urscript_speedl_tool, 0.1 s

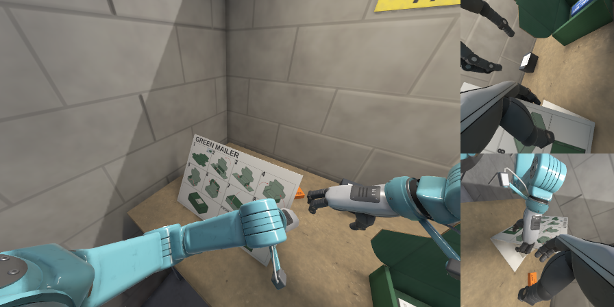R 243 329 214, 17 95 25, -84 0 55, 69, tips 15 5 125, 21 89 125, 4 88 125. L 126 438 240, -14 95 28, -89 0 -46, 58, tips 15 -10 125, 21 -83 125, 4 -84 125. Base. Head 26 35. Camera 552, 0 57 82, 100 0 0

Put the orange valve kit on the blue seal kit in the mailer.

speedl(in_tool([0.000, 0.000, 0.000, 0.00, 0.00, 0.00]), a=5) # right
rq_move(72) # right
set_thumb([0.000, 0.000, 0.000]) # right
set_index([0.000, 0.000, 0.000]) # right
set_middle([0.000, 0.000, 0.000]) # right
speedl(in_tool([0.000, 0.000, 0.000, 0.00, 0.00, 0.00]), a=5) # left
rq_move(100) # left
set_thumb([0.000, 0.000, 0.000]) # left
set_index([0.000, 0.000, 0.000]) # left
set_middle([-0.003, 0.010, -0.006]) # left
set_base([0.004, 0.023, 0.04])
set_head([0.00, 0.00])
